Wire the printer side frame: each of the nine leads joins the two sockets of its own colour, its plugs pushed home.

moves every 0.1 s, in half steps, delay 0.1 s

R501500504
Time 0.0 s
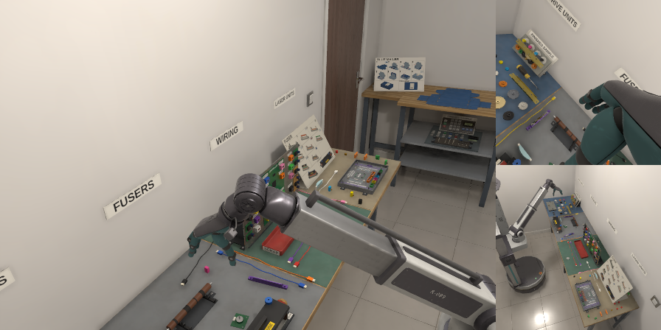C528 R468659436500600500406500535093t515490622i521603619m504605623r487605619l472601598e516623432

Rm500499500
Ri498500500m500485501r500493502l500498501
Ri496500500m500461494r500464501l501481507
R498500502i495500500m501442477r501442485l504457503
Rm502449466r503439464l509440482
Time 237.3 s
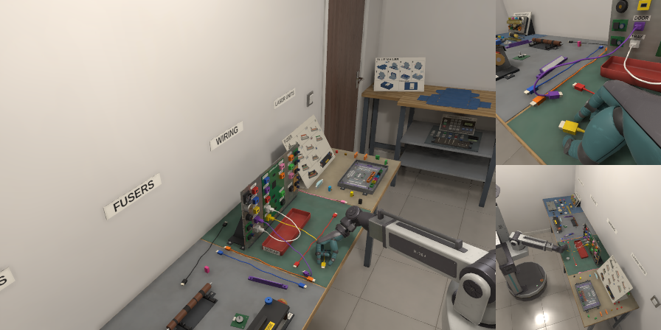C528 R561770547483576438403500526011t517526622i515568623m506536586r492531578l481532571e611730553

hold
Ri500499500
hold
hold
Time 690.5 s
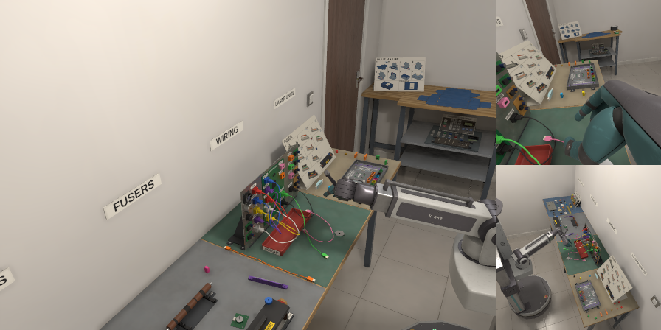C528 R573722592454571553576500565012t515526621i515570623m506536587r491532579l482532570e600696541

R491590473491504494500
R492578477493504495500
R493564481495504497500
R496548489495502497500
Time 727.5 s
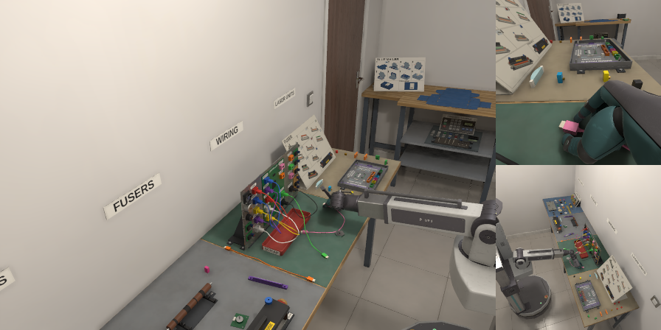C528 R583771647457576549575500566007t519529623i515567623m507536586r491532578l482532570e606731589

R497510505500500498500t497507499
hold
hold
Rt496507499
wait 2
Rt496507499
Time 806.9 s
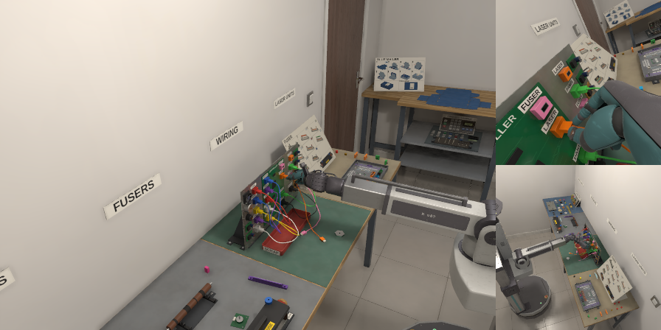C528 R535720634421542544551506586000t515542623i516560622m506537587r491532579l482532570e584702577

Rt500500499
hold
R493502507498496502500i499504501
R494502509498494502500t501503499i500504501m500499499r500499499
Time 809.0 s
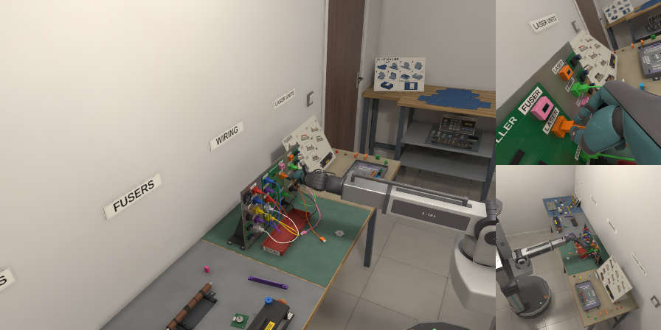C528 R534720634420542542550509586000t514544621i516565623m506536582r492530572l483531563e584702578

hold
R497502507t502504499m500499498r500500499l500500501
R503500504t502496500i500499500m500499501r500501502l500500502
R500500502t501487501i500503500m500500502r500500504
R500498502t500484501i499505501m500501502r500500505l500500502
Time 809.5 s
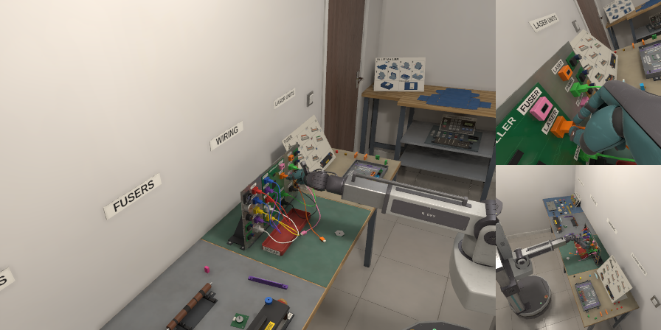C528 R535720634420542542550509586000t515542621i516564622m506536582r492530572l483531564e585701578

R509490494t500484501m500501503r499501503l500501502
R520482486t500492500r499501503l500502506
R526476477502492498500t500498500
R528478473502480498500m500500501l500501502
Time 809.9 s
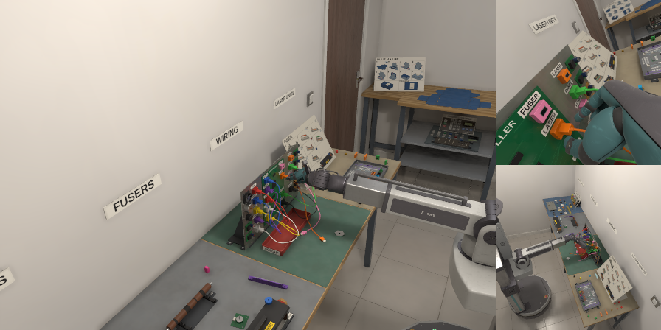C528 R537718633420542542550509586012t515526622i515569623m506536585r491531577l483532567e587700577

R521486470501472496500m500500501l500500501
R513496471503466493500l500500501
R509500472503464493500
R509500472503462493500
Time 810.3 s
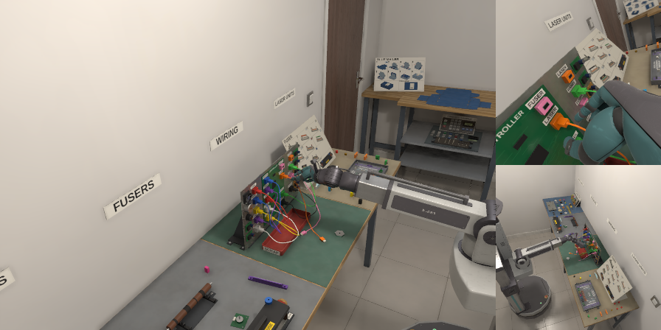C528 R542715625414545524529506595011t515526622i515569623m506536587r491531579l482532570e602697575

R507502472501462494500
R508502474501462494500
R508500474503462493500
R508498474503464493500
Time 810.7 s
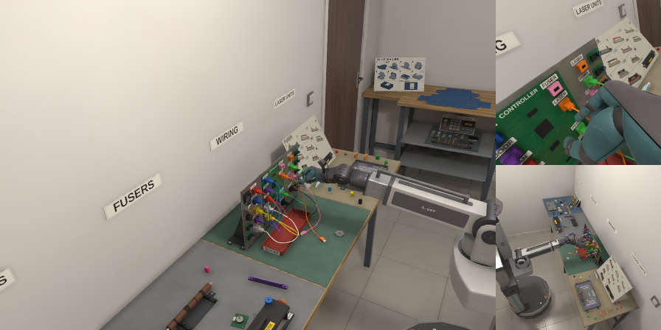C528 R543715617413549500502504600011t515526622i515569623m506536587r491531579l482532570e611696578

R506500475503464493500
R506502475503462493500
R505502473501462494500
R505500473501462494500
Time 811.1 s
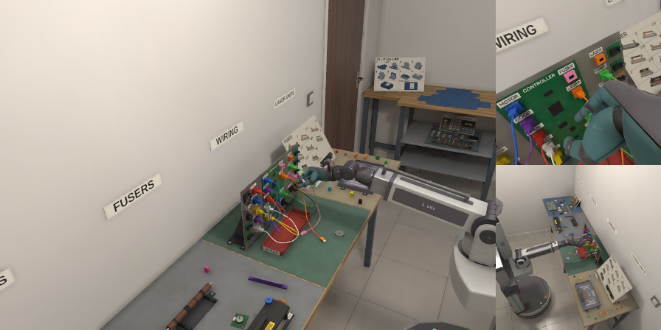C528 R545715611417553481478502598011t515526622i515569623m506536587r491531579l482532570e615695581

R505502473503462493500
R508506476503462493500
R508510478503462493500
R509514480505462495500
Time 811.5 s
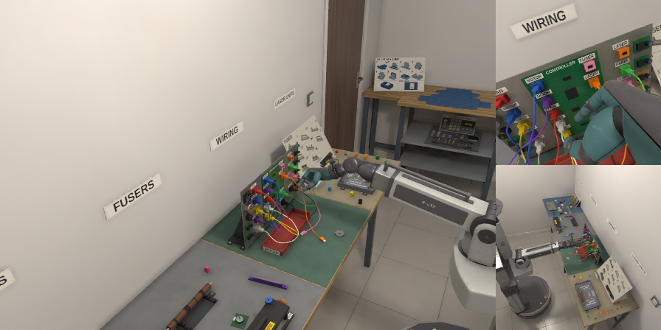C528 R547716604430557458450502586011t515526622i515569623m506536587r491531579l482532570e618694588

R511518480505462495500
R513522483505462493500
R516526487505462495500
R516530489505462495500
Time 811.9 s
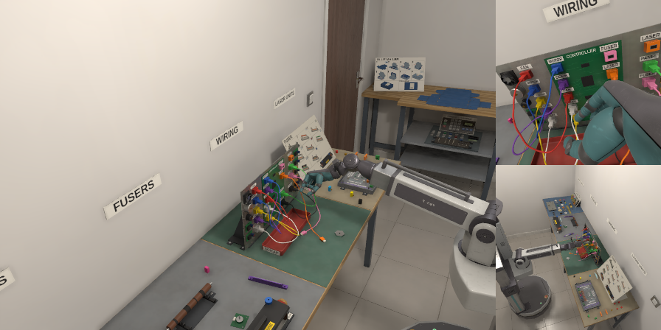C528 R550720599446562443428500569011t515526622i515569623m506536587r491531579l482532570e618696595

R519534491507462495500
R519536493508462497500
R522540496508464497500
R522544498508464497500
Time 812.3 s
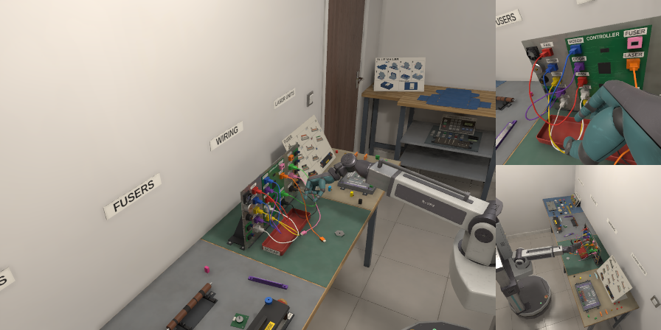C528 R555727596465566434411499546011t515526622i515569623m506536587r491531579l482532570e617700603

R522548500508464497500
R525550502508464497500
R527552503509464496500
R527552503510464498500
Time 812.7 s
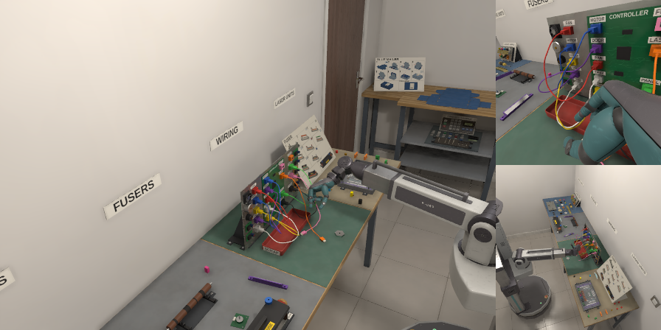C528 R561737596482570431403499524011t515526622i515569623m506536587r491531579l482532570e615706609

R525552502510464498500
R525550502509466496500
R519540503508474497500
R513526502504484499500
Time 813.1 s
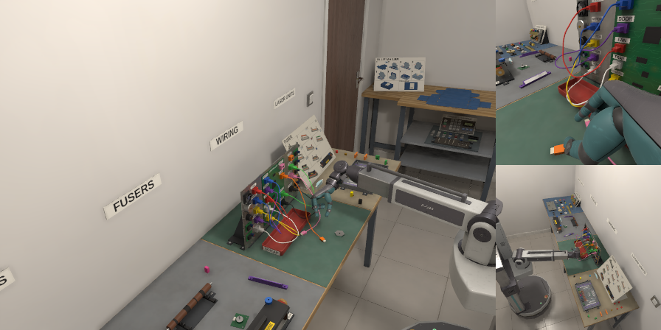C528 R567748596501575434400499498011t515526622i515569623m506536587r491531579l482532570e612713615

R506512501502492500500
hold
hold
hold
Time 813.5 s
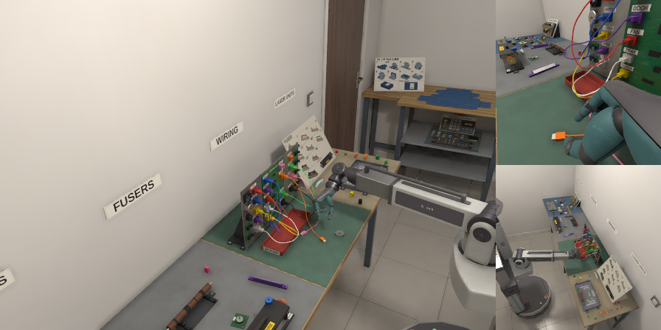C528 R570752596506577436400500490011t515526622i515569623m506536587r491531579l482532570e612715616

hold
hold
R498500500
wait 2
R497510492500496500500
R493522483500490500500
R489532474502486500500
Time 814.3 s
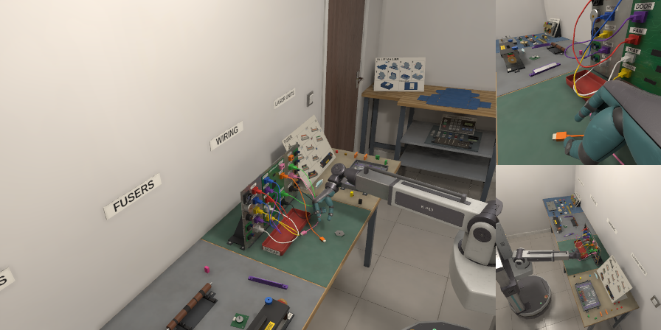C528 R569754594508577436401500487011t515526622i515569623m506536587r491531579l482532570e610717616

R486540468502482500500
R486544468502482500500
R486544470502482500500
R490540477500486500500
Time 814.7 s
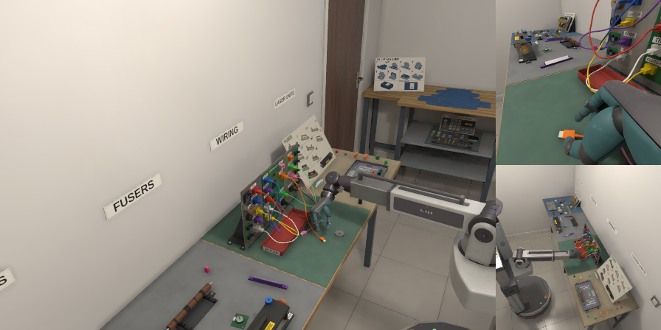C528 R566763587517578439404500474011t515526622i515569623m506536587r491531579l482532570e603724612

R493538485500492500500
R497534492
R500528498
R500520502
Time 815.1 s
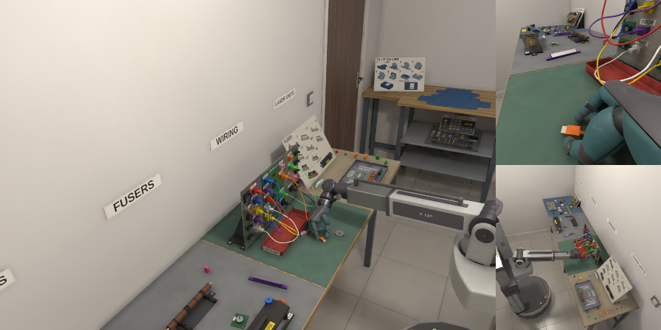C528 R566770585519578440405500470011t516526622i515569623m506536587r491531579l482532570e601730611

R500514502t499500500
hold
R498512498
Rt496499501i499499500
R500512498
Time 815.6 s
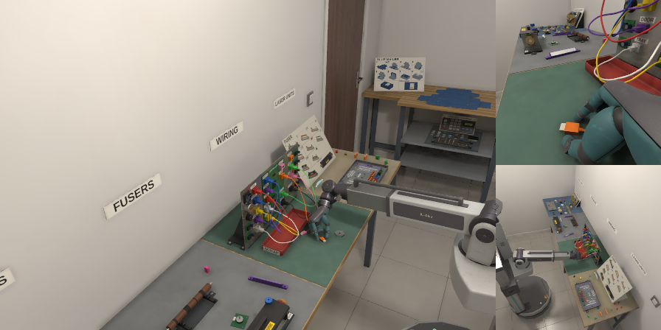C528 R566770586519577440405500470011t518527622i516569623m506536587r491531579l482532570e601731611

Rt495500501
R501512496t494500500
R501510494t495501500i499496499
Rt497504500i500493499
Ri500494499
Ri500496500
